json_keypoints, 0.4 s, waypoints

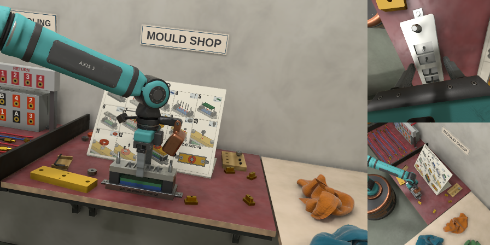R 569 -326 70, 0 0 -100, 94 34 0, 72. Base. Camera -195 -816 444, 87 43 -24, 47 -88 11
{"arm": {"points": [569.4, -326.6, 190.0, 526.1, -341.8, 70.0, 612.5, -310.8, 70.0]}, "base": [0.0, 0.0, 0.000]}

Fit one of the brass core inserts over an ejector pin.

{"arm": {"points": [571.2, -339.7, 236.8, 526.4, -350.0, 116.8, 615.7, -328.6, 116.8]}, "base": [0.1, -0.2, 0.000]}
